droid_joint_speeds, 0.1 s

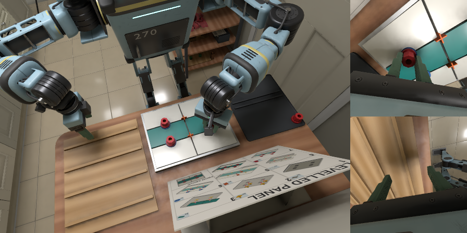R joints 116 74 -88 125 91 -91 -40, 400 -346 106, 1 1 -100, -100 0 -1, 81. L joints 114 21 -96 88 89 -83 -159, 526 68 51, 0 -1 -100, -73 -68 0, 28. Torso joints 419. Base. Camera 811 -108 701, -50 9 -86, 30 95 -7

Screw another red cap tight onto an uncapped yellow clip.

[0.00, 0.00, 0.00, 0.00, 0.00, 0.00, 0.00, 0.26, 0.00, 0.01, 0.00, 0.01, 0.00, 0.00, 0.01, 0.66, 0.000, 0.000, 0.000, 0.00]
